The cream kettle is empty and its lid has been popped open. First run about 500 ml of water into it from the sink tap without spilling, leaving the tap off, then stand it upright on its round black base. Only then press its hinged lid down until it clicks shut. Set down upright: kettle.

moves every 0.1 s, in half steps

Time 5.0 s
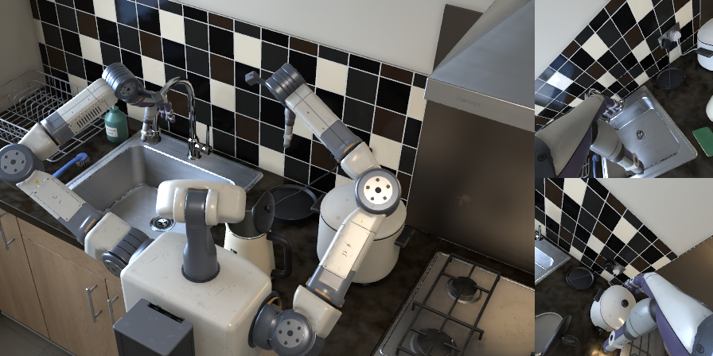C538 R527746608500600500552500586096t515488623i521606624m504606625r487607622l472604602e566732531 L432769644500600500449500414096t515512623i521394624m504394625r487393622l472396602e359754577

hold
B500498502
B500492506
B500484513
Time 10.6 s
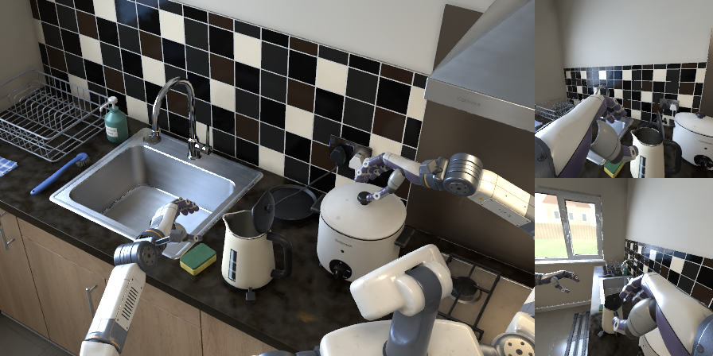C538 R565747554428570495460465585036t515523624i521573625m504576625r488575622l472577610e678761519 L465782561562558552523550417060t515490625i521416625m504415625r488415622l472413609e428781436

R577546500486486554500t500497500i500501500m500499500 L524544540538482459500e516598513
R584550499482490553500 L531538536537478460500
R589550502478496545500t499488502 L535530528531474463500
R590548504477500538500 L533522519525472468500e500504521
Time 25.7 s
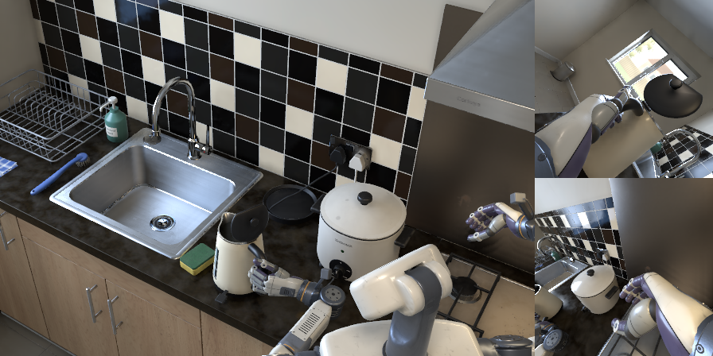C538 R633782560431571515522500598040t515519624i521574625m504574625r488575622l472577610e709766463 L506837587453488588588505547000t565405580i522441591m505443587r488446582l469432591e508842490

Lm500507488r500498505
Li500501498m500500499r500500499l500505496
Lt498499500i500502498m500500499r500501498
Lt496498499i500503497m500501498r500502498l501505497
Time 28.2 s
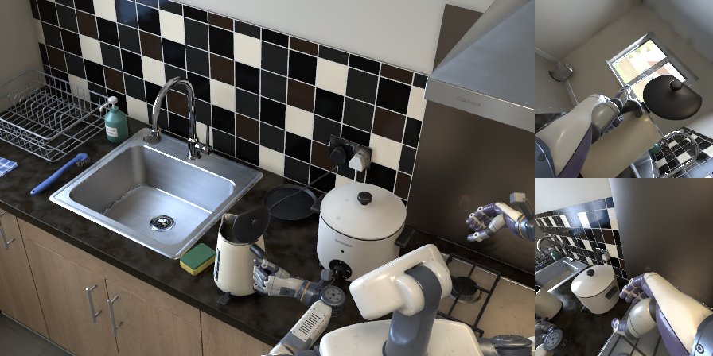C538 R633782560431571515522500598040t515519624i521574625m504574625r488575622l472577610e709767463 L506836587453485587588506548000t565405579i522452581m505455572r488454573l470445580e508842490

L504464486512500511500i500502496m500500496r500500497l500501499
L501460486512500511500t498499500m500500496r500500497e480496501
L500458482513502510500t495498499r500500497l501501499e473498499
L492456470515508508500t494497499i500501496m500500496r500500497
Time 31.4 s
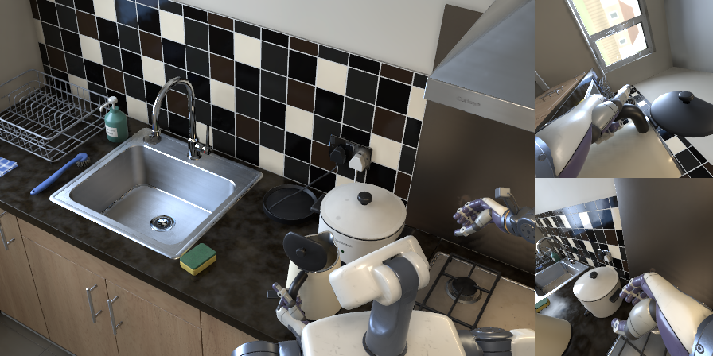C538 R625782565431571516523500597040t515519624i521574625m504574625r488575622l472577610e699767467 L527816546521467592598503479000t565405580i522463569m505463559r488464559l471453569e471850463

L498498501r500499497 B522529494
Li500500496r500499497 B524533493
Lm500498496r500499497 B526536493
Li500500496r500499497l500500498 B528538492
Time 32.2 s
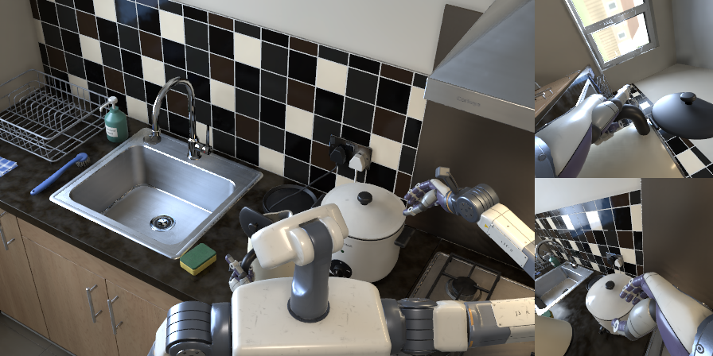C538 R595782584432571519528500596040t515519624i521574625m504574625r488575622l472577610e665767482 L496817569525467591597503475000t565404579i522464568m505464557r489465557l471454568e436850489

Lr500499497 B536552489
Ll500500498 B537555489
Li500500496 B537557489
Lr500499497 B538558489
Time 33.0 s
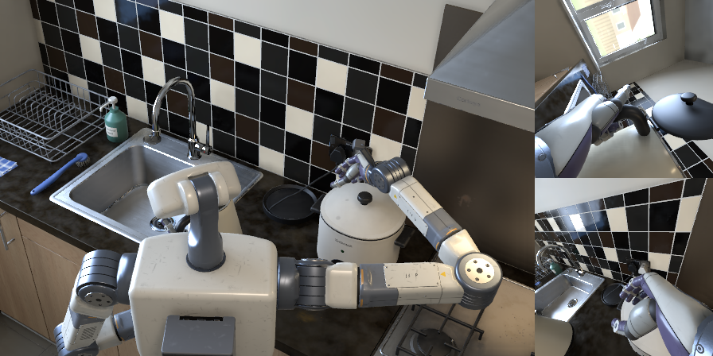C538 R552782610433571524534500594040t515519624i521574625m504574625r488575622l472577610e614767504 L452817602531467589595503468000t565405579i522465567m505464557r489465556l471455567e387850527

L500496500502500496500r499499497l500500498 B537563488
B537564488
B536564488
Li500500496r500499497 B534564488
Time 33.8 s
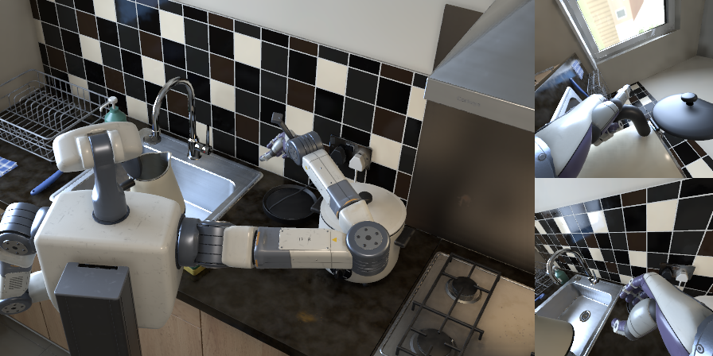C538 R505782638436571529541500591040t515519624i521574625m504574625r488575622l472577610e560767526 L405817637538467587592503461000t565405579i522465567m505464557r488465555l471455567e335850566

Ll500500498 B528558489
B526555490
B525553491
B524552491
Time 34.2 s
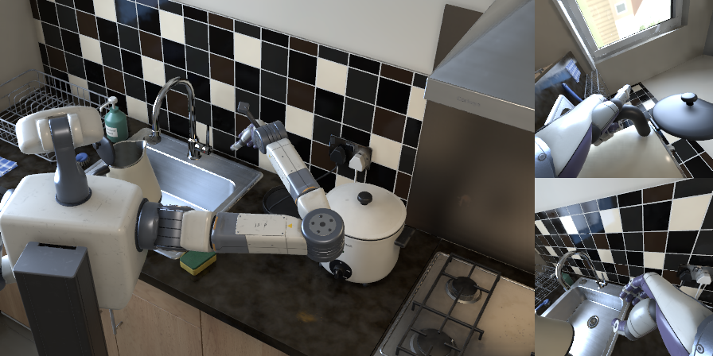C538 R485782649436571531544500590040t515519624i521574625m504574625r488575622l472577610e537767536 L385817651540467585591503458000t565405579i522465567m505464557r488465555l471455567e313850583

B522549491
Li500500496l500500498 B520545492
B518542492
B517539493
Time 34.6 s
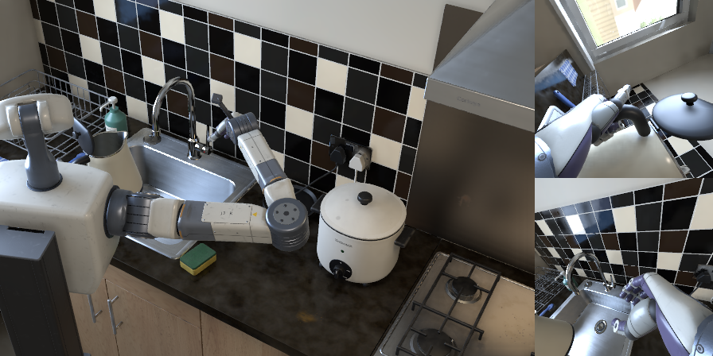C538 R469782658437571532546500589040t515519624i521574625m504574625r488575622l472577610e518767544 L369817664542467584590503456000t565405579i522465567m505464557r488465555l471456567e295850596

B515535494
B512531495
B511527495
B510523495
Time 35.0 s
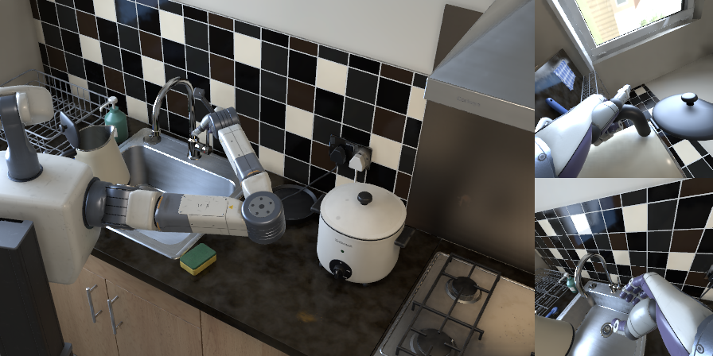C538 R458782665438571534548500588040t515519624i521574625m504574625r488575622l472577610e505767550 L358817671544467583589503454000t565405579i522465567m505464557r488465555l471456567e283850606

B508519496
B506515498
B504510499
B502506499
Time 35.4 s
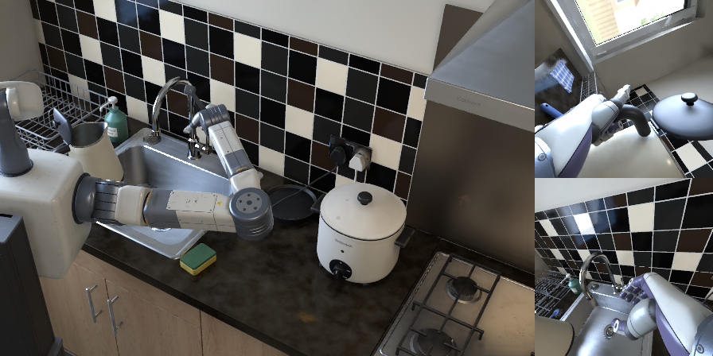C538 R453782668438571534549500587040t515519624i521574625m504574625r488575622l472577610e498767552 L353817675545467583589503454000t565405579i522465567m505464557r488465555l471456567e277850610

hold
hold
hold
Lr500499497
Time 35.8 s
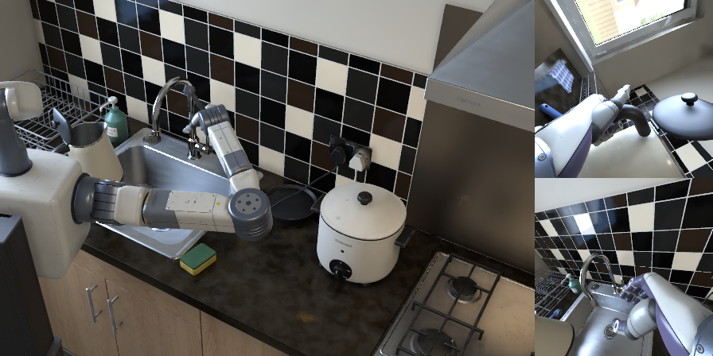C538 R453782667438571534549500587040t515519624i521574625m504574625r488575622l472577610e498767552 L353817675545467583588503453000t565405579i522465567m505464557r488465555l471456567e277850610

Ll500500498
hold
hold
hold
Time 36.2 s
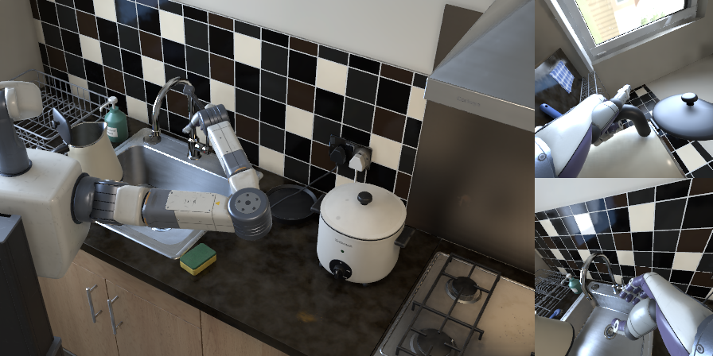C538 R452782668438571534549500587040t515519624i521574625m504574625r488575622l472577610e498767552 L353817675545467583588503453000t565405579i522465567m505464557r489465555l471456567e277850610

R505510515t500503500i500497500m500497500r500497500l500499500 L515508511499506498500
R506522534t500507499m500498500l500497500 L528520526496512498500
R511540562498500501500t500503500m500498500 L545536543492520499500
R515552582497502500500t501510498i500495499m500497499 L559548553490524501500
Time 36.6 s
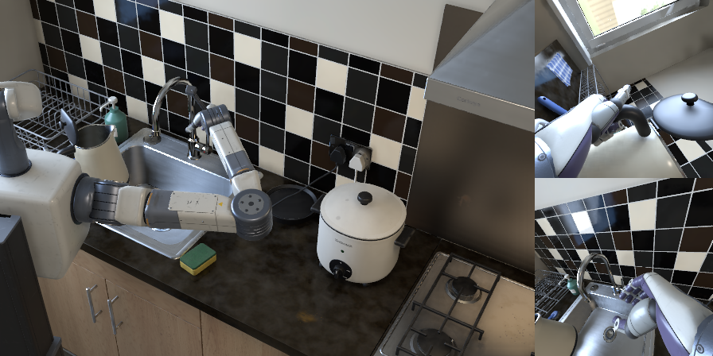C538 R454786674438571534548500587033t515524624i521571625m504572625r488572622l472575610e499773559 L358821680551469580585502447000t565405579i522465567m505464557r489466555l471456567e278850613

R519562595t500499500i500499500m500499500 L564558553491526502500i500500496
R518564598i500501500 L562558547493526501500
R517564599498502501500 L557558541496522501500e517492532
R516562598498504501500t500497501 L555552537497520500500
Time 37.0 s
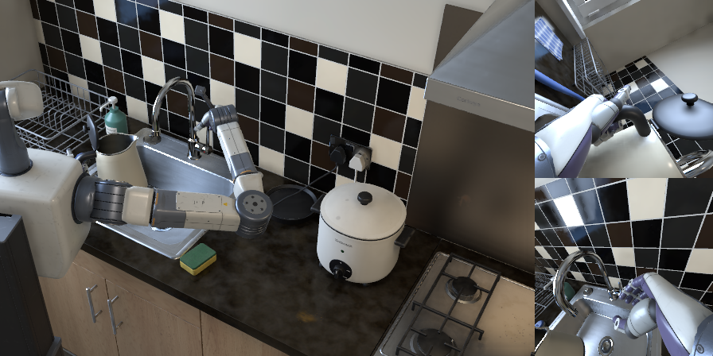C538 R458799693438571533549503587032t515524624i521571625m504571625r488572622l472574610e497790579 L371833690564475572575501434000t565405579i522465567m505464557r489466555l471456567e282849619

R517564599 L554538535497514500500
R520564599499504498500 L550522533499508498500
R521564601 L549508532499504498500
R518562601499502498500 L547498533
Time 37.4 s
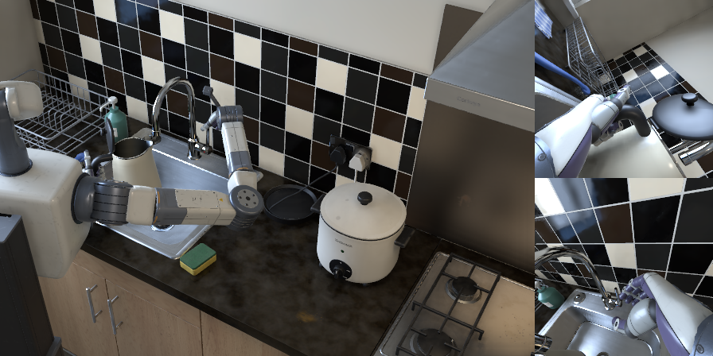C538 R461811711438571533550504586034t515522624i521571625m504571625r488572622l472574610e490799597 L380839696569476568570501429000t565405579i522465567m505464557r489466555l471456567e290848623

R517564599 L547494533
R516560595500504500500 L547494533
R508556577 L547496533e549490526
R498546559 L546494532
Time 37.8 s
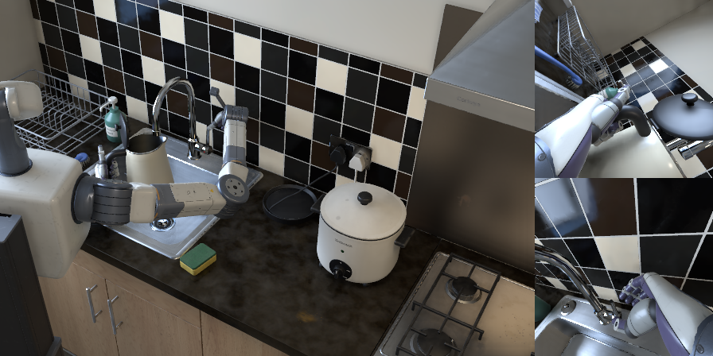C538 R464825733438571532551506586034t515522624i521571625m504571625r488572622l472574610e479804613 L391840704570476568570501428000t565405579i522465567m505464556r489466555l471456567e300847628

R489538539 L540494529
R485530526500502497500 L534494521
R489518512 L520494511
hold
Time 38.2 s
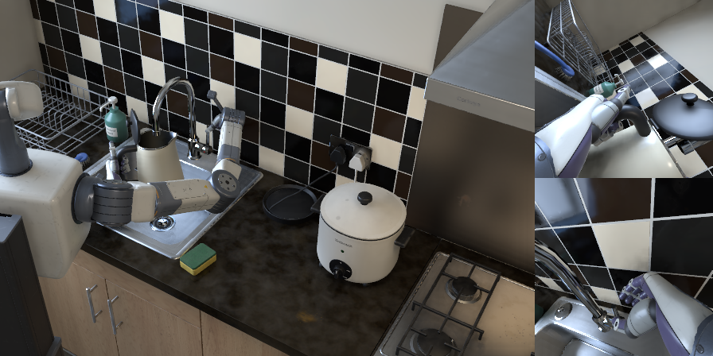C538 R461832739439572532551505586034t515522624i521571625m504571625r488572622l472574610e474805619 L398839709570476568570501428000t565405579i522465567m505464557r489466555l471456567e308846631

hold
hold
hold
hold
hold
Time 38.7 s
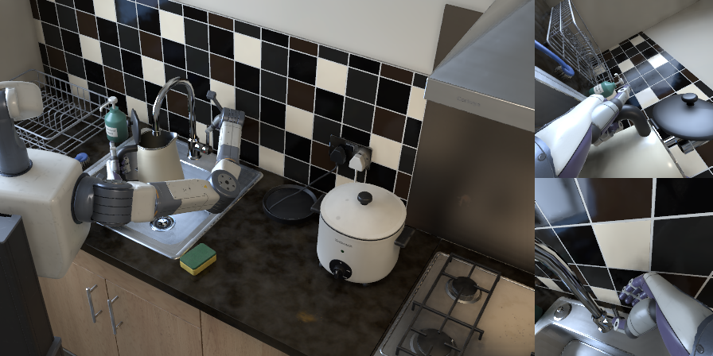C538 R461832739439572533552505585034t515522624i521571625m504571625r488572622l472574610e474805619 L398839709570476568570501428000t565405579i522465567m505464557r489466555l471456567e308846631

R500496497 L499494496
hold
hold
hold
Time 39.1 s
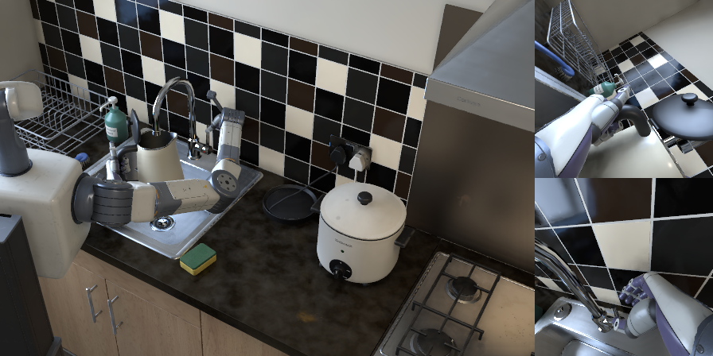C538 R461832739439572533552505585034t515522624i521571625m504571625r488572622l472574610e474805619 L398839708570476568570501428000t565405579i522465567m505464557r489466555l471456567e308846631

hold
R485512505
R475524511500500503500
R469530513
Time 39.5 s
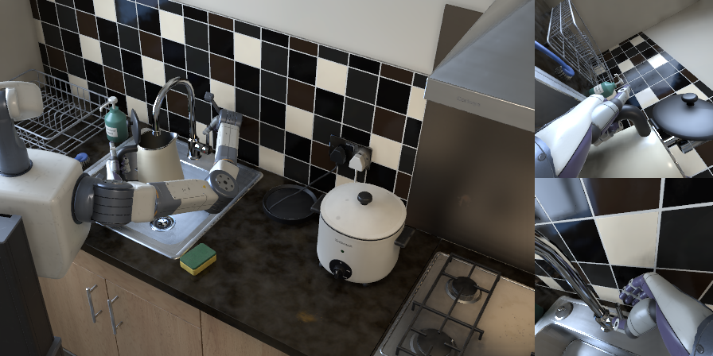C538 R458835740438571533552506585034t515522624i521571625m504571625r488572622l472574610e472806620 L398839708570476568570501428000t565405579i522465567m505464556r489466555l471456567e308846631

R477522510
R485514505
hold
hold
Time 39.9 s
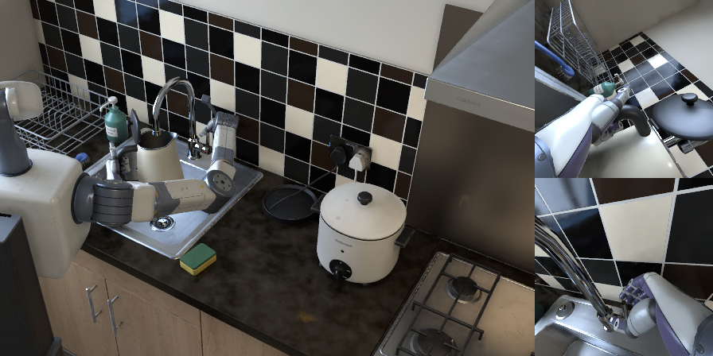C538 R456838742438571533552506585034t515522624i521571625m504571625r488572622l472574610e470807622 L398839708570476568570501428000t565405579i522465567m505464557r489466555l471456567e308846631

Rt500505500i500496500m500495500r500495500l500496500
hold
Rt500505500i500496500m500495500r500495500l500496500
Rt500504500i500496500m500495500r500495500l500495500
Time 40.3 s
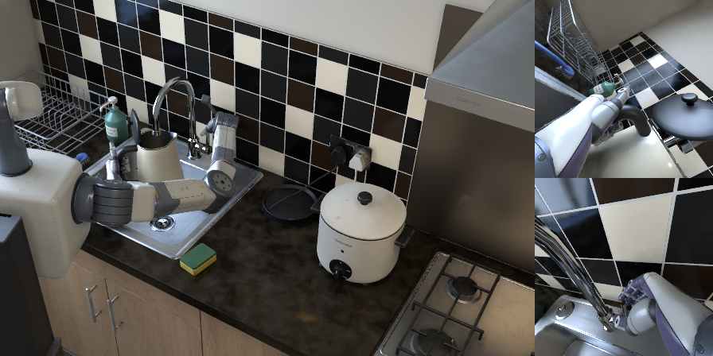C538 R456838742438571533552506585024t515527624i521567625m504566625r488567622l472570610e470807622 L398839708570476568570501428000t565405579i522465567m505464557r489466555l471456567e308846631

Rt500504500i500496500m500495500r500495500l500495500
Rt500504500i500496500m500495500r500495500l500494499
Rt500504500i500496500m500495500r500495500l500494499
Rt500504500i500496500m500495500r500495500l500494500
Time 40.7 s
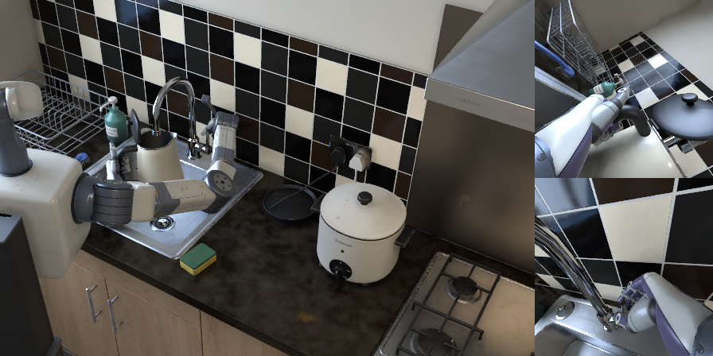C538 R456838742438571533552506585013t515532624i521562625m504560625r488560622l472562609e470807622 L398839708570476568570501428000t565405579i522465567m505464557r489466555l471456567e308846631

Rt500504500i500496500m500495500r500494500l500495500
Rt500504500i500496500m500500499r500494500l500495500
Rt500505500i500496500m500501499r500494500l500495500
Rt500505500i500496500r500495500l500495500
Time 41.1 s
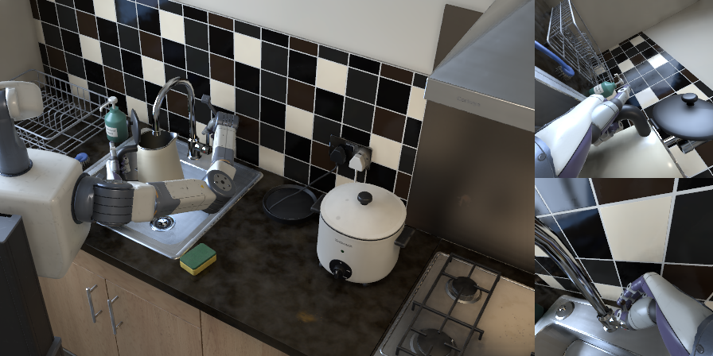C538 R456838742438571533552506585006t516537625i521557625m504560625r488553622l472556609e470807622 L398839708570476568570501428000t565405579i522465567m505464557r489466555l471456567e308846631

Rt499505500i500496500
Rt499500500i500495500
Ri500495500
Rt501508497i500498499m500498499r500502500l500501500
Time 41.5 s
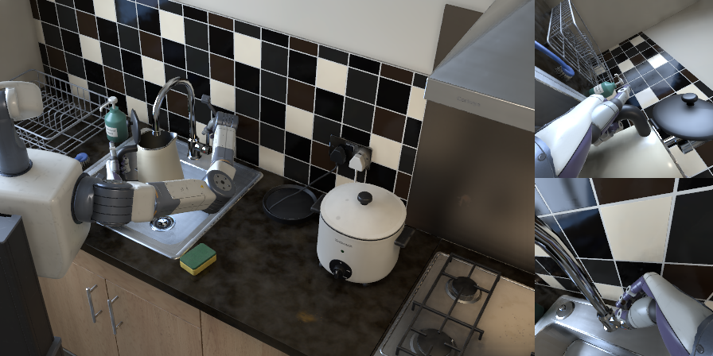C538 R456838742438571533552506585004t515537625i521552626m504560625r488551622l472553609e470807622 L398839708570476568570501428000t565405579i522465567m505464557r489466555l471456567e308846631

Rt501513496i500498498
Rm500498499
Rt501513496i499497499m500497499
Rt501513495i499496498m500495498 L502496499
Rt501515494i499495498
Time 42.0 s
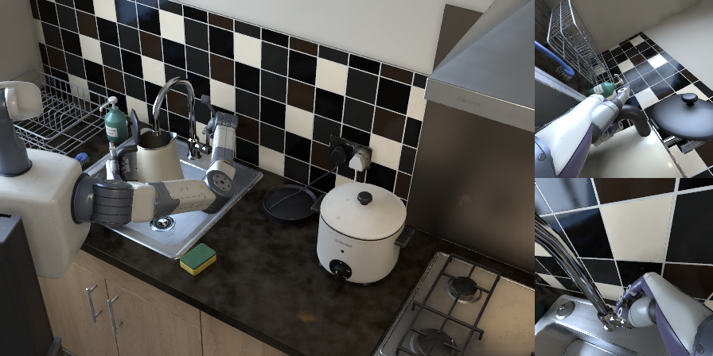C538 R456838741438571533552506585000t515541624i520551624m504560625r488553622l472554609e470807622 L398839708570476568570501428000t565405579i522465567m505464557r489466555l471456567e308846631

Rt502517493i500494497m501494498
R503498500t502519492i500493497
Rt502519492m501493498
R503498500
Rm500493497
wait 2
R502500493505502496500r500499500
R498500486512502492500
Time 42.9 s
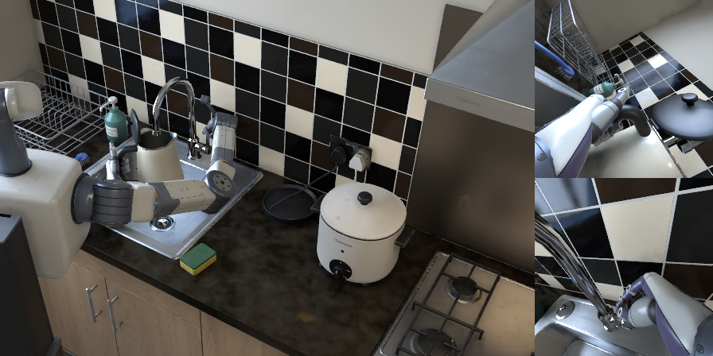C538 R455838741439572534552504585000t515542624i521551624m504560625r488553622l472555609e471808621 L398839708570476568570501428000t565405579i522465567m505464557r489466555l471456567e308846631

R492502475518502487500
R484506463522500486500t502517493i499491496m500491496
R476512454525500483500t501515494m500489496
R477516451527500485500t501514494i499489495
